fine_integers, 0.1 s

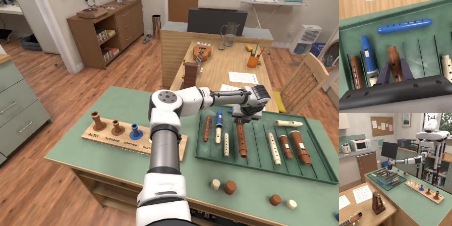R 824 -308 64, 34 -6 -94, -15 -99 1, 28. Base. Camera 253 4 644, 72 3 -69, 5 -100 0
82359,-30758,6366,30495,-2336,5423,2815,0,0,0

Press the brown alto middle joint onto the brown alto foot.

82007,-27581,9774,30196,-701,5650,133,3,1,0
